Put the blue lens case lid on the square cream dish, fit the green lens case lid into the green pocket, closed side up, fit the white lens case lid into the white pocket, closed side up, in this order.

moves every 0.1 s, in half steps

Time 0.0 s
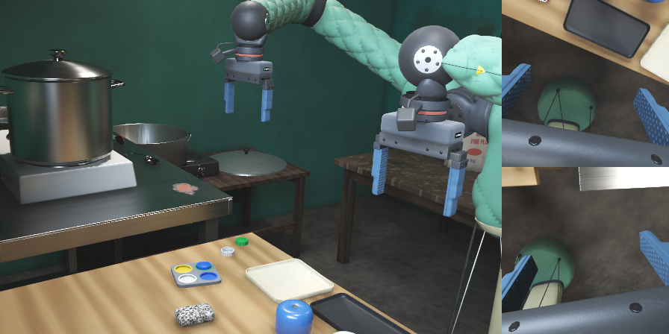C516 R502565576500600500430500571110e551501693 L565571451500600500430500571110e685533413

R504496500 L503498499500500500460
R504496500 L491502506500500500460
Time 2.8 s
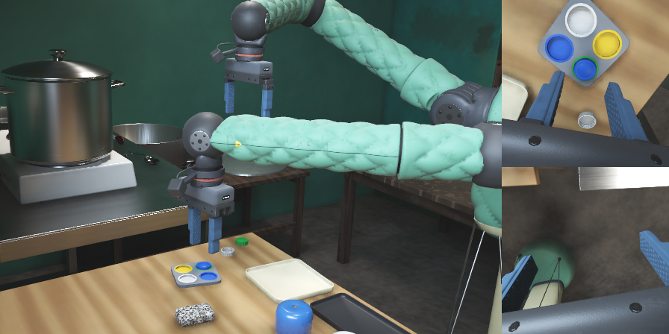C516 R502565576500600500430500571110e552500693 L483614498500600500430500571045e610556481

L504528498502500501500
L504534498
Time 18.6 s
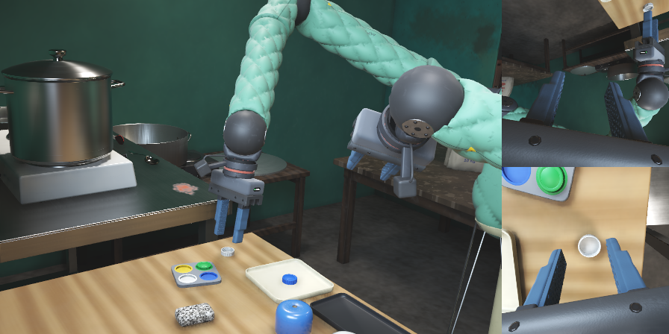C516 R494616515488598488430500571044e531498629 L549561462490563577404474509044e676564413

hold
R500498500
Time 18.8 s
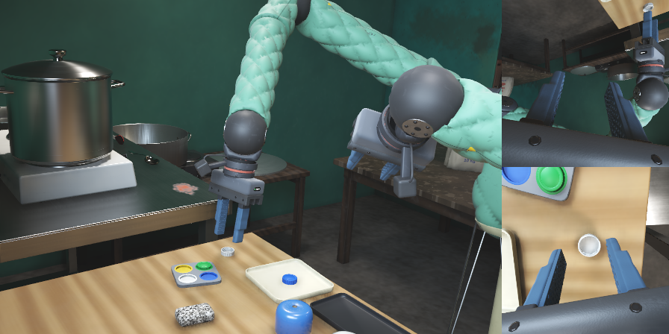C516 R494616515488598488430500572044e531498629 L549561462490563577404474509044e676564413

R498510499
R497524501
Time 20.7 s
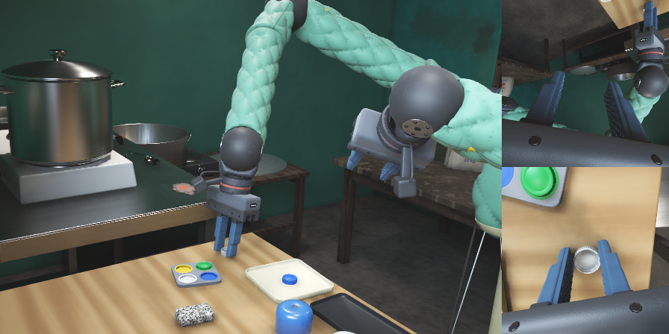C516 R493624515488598488430500571027e528501626 L549561462489563577404474508044e676564413

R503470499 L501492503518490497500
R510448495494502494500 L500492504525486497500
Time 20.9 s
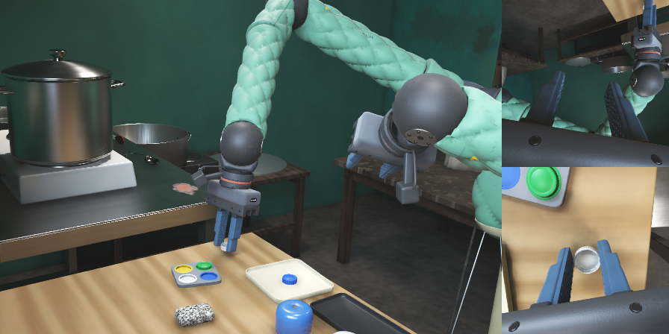C516 R493620515488598487430501572027e529500627 L549560463487556582403475501044e677567413

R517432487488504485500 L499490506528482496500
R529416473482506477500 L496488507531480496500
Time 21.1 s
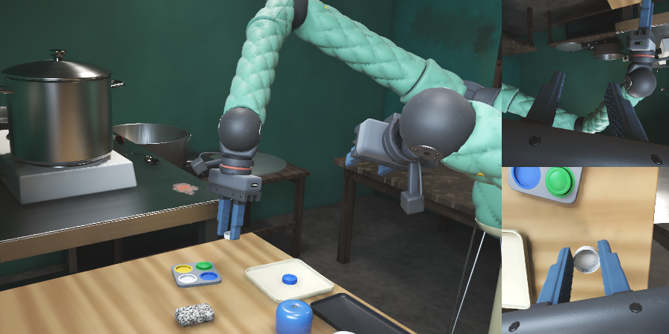C516 R495612513494598482432510573027e529501632 L548559463481547586403477492044e678571412

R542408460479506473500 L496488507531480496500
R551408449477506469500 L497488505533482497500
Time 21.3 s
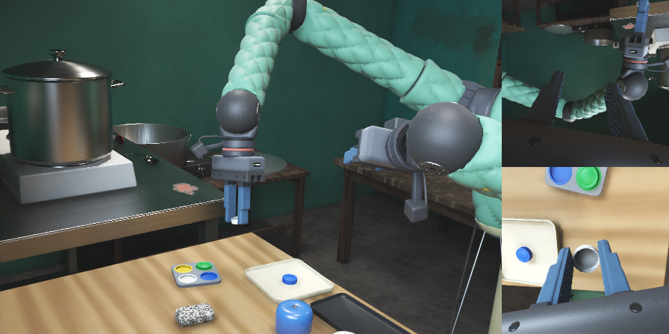C516 R500602508504596474435523573027e529502637 L547558464476537589404480482044e681576412

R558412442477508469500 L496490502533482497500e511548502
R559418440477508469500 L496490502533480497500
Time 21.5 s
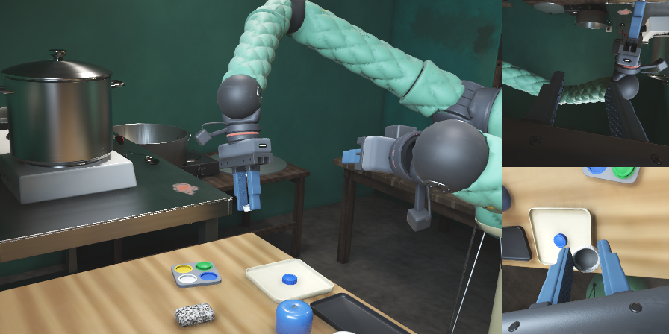C516 R506593501514593465441536572027e528504639 L546557465470527591405484473044e683581411

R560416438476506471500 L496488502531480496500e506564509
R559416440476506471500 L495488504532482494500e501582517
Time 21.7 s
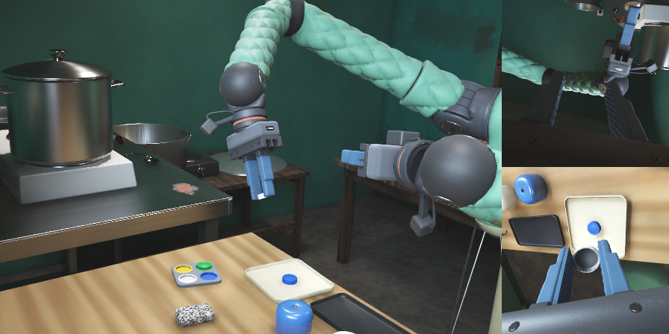C516 R512584495523587457448548570027e528505639 L546556465463517592407490465044e685587411

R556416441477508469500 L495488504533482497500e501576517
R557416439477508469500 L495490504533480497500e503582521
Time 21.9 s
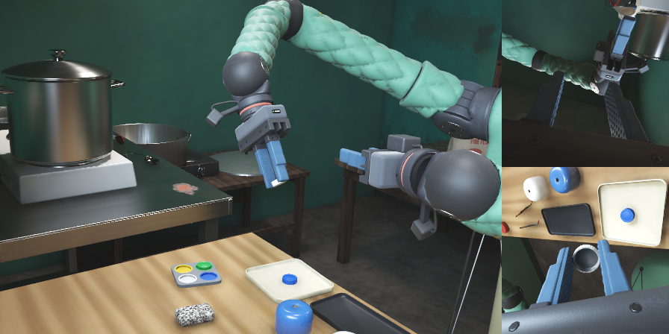C516 R517575488531580449456560567027e527507639 L545556465457506590410496457044e686595413

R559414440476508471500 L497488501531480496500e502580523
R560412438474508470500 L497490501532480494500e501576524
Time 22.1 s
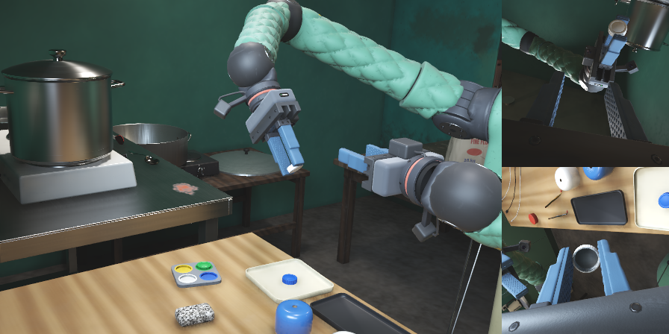C516 R524566481538571441465570562027e526508638 L544555465450497587413504450044e688603415

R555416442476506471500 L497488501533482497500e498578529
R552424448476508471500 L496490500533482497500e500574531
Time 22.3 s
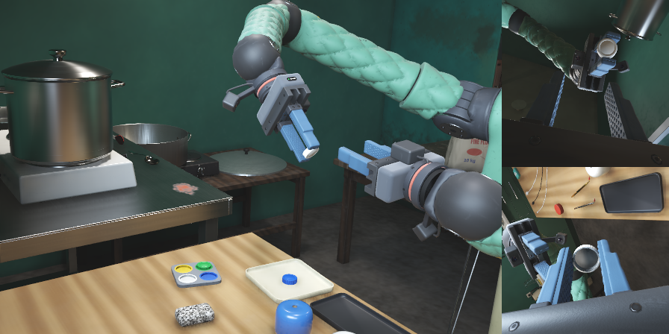C516 R529557475544561434475579556027e525510637 L543554465444487582417512445044e689610417

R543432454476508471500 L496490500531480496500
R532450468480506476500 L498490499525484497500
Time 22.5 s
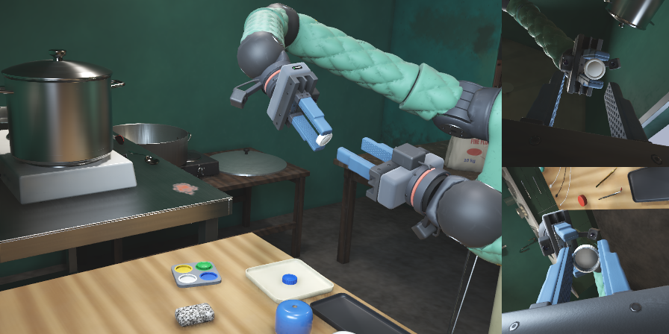C516 R533551470547551428485585550027e524513636 L542553465438480576421519441044e690616419

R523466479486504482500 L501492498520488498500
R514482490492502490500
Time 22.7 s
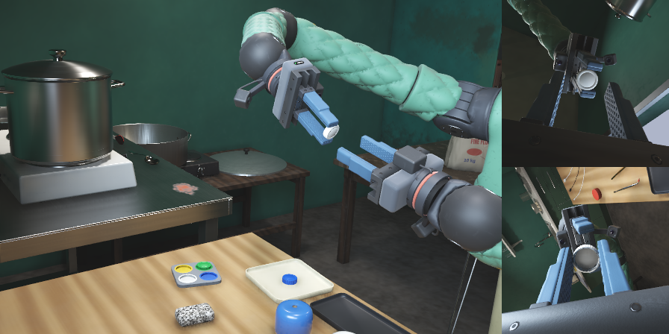C516 R535548469549545426490588547027e523516636 L542553465435476572424524440044e692619420

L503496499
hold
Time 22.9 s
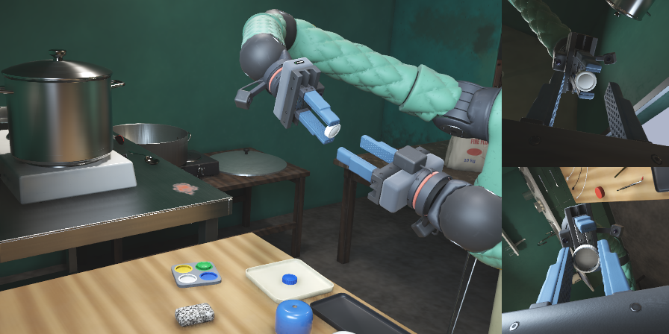C516 R535548468550544425491588546027e522517636 L542553465435476572424524440044e692619420

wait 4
R503498499
hold
hold
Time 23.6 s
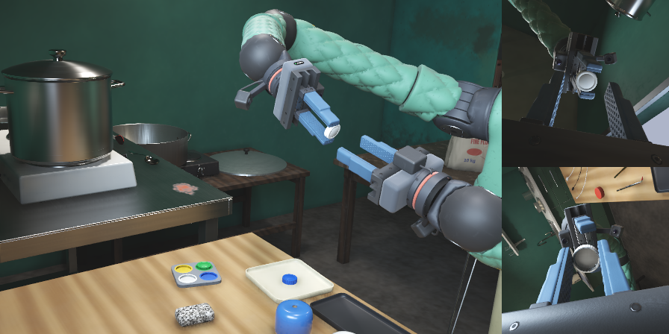C516 R535548468550544425491588546027e522517636 L542553465435476572424524440044e692619420

hold
L492490509
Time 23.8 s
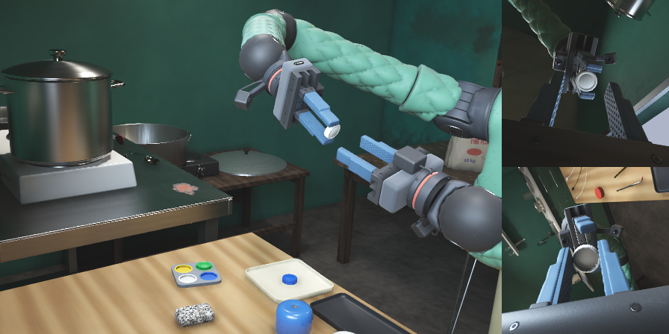C516 R535548468549544425491588546027e522517636 L542553465435476572424524440044e692619420

L479486518
L475484522
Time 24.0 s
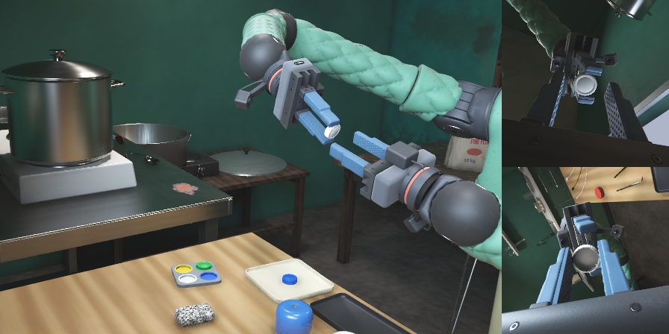C516 R535548468549544425491588546027e522517636 L539551468436476573424523440044e689618420

L479484518
L489486514
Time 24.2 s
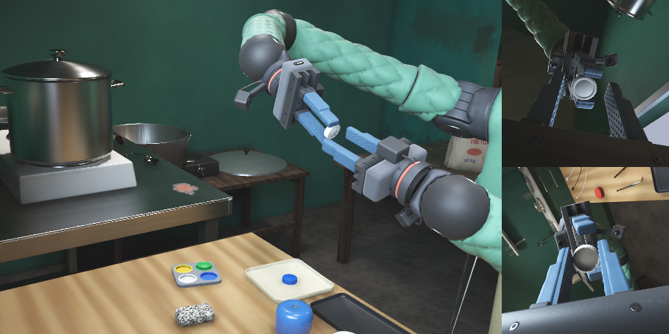C516 R535548468550544425491588546027e522517636 L536550469436476573424524440044e686617421

L494490510
hold
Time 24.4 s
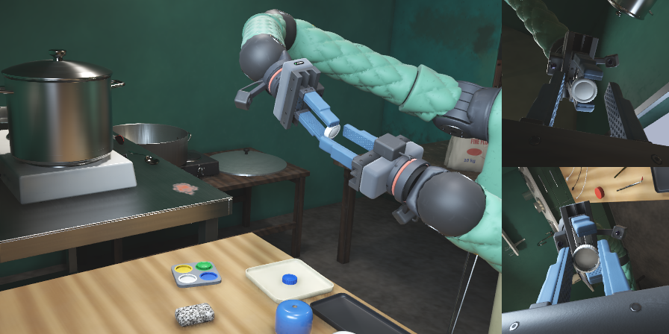C516 R535548468550544425491588546027e522517636 L536549470436476572424524440044e685617421

R504496500
L504496500500500500480
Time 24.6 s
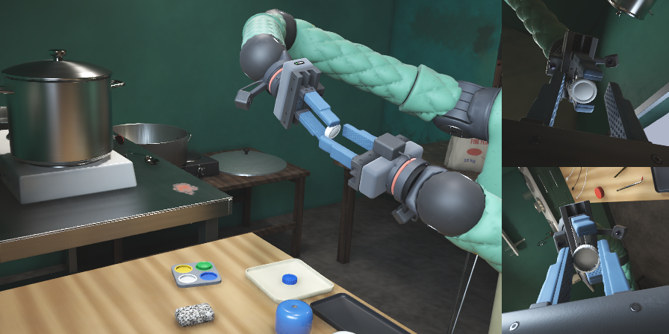C516 R535548468550544425491588546027e522517636 L536549470435476572424524440044e685616421

hold
hold
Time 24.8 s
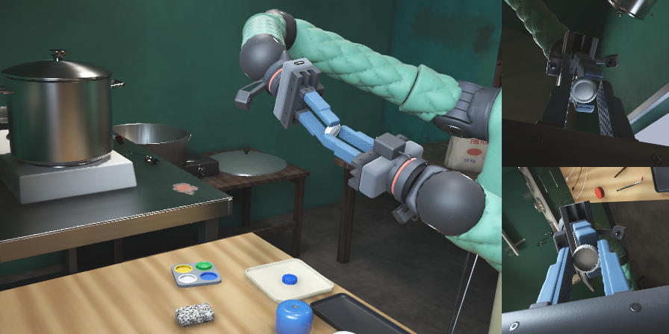C516 R535548468550544425491588546027e522517636 L536549470435476572424524440027e685616421

hold
hold
L504496500500500500495
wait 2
R503496499500500500517
hold
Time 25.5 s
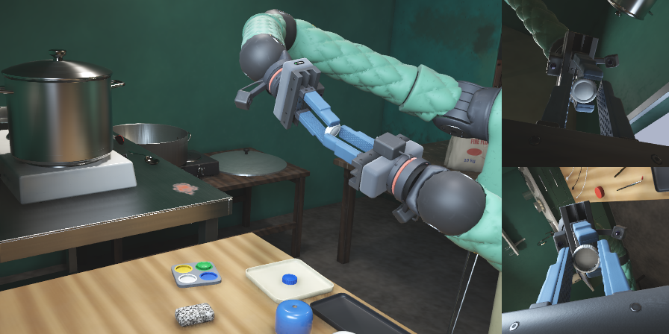C516 R535548468550544425491588546027e522517636 L536549470435476572424524440027e685616421

hold
hold
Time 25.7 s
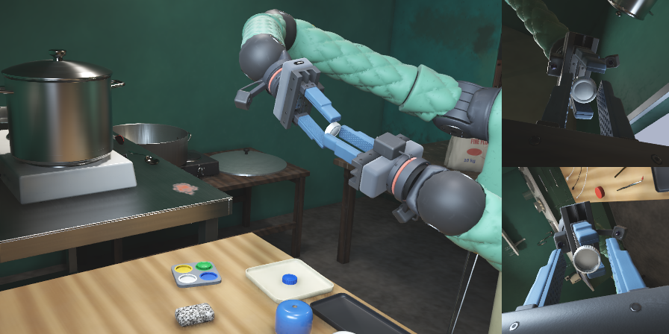C516 R535548468550544425491588546044e522517636 L536549470435476572424524440027e685616421

R503496502 L503498499
R493490512 L508500495
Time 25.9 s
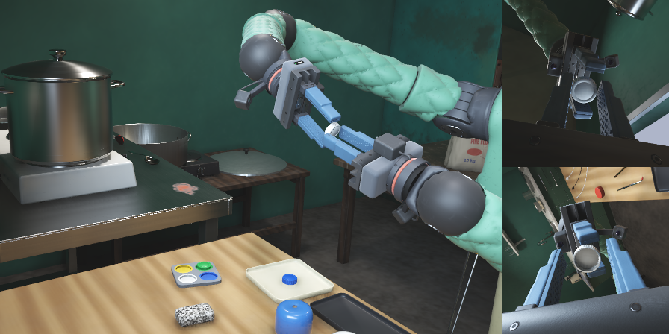C516 R535548469550544425491588546044e522517636 L536549470436476573424524440027e685616421

R482484524 L510504492499500502500
R474480541 L502508497492504502500
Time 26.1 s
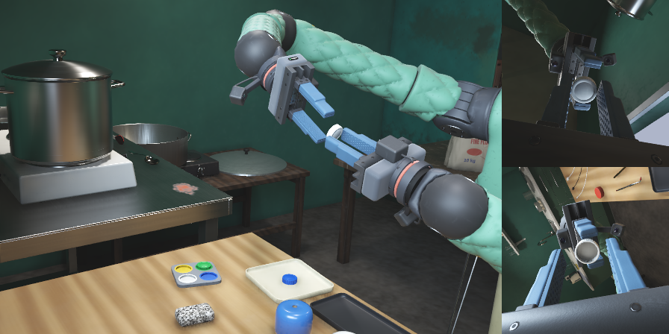C516 R532546472550544425491588546044e522517638 L536551469436476573423523440027e686617421

R469480556 L490514505484508499500
R474486571 L477522514473512497500
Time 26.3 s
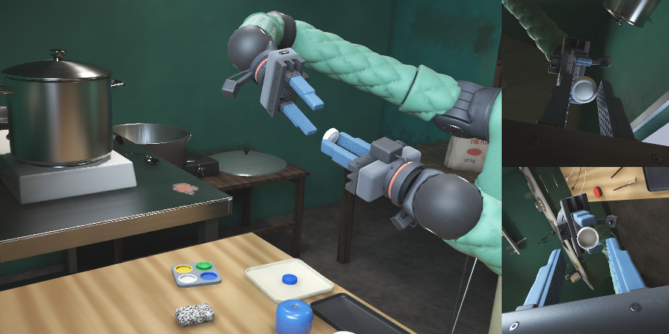C516 R528545479550544425491588546044e523518644 L534553470439482577421519441027e684615421

R481490583 L470530517466514498500
R489496590 L467534515465514499500
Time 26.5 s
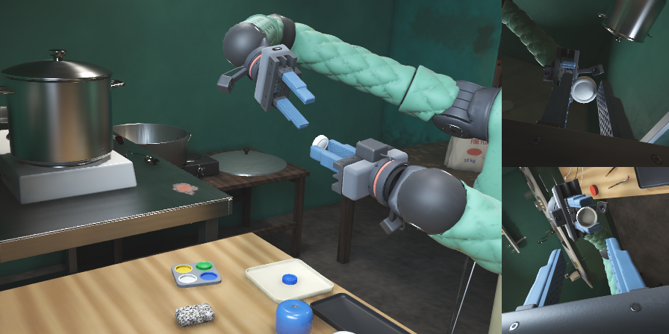C516 R526544488549544425491588546044e524520652 L531556472443493582418511444027e679611421

R496500589 L468534513465514499500e446450506
R497502588 L468534513466514498500
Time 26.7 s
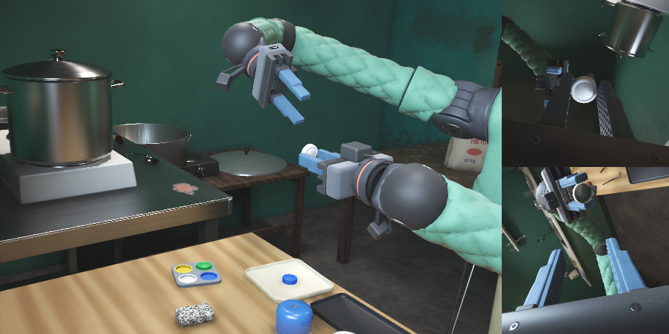C516 R526545498550544425491588546044e525523661 L527561474448504585415504448027e675605421

R496504585 L469532511464514497500
R500502575 L468534513463516498500
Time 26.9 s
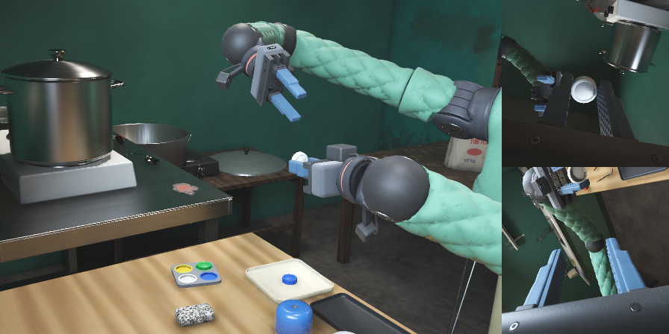C516 R525546507549544425491588546044e527527670 L523565475453515587412498452027e670600422

R499502566 L466534512463516498500
R501500548 L469534511466514498500
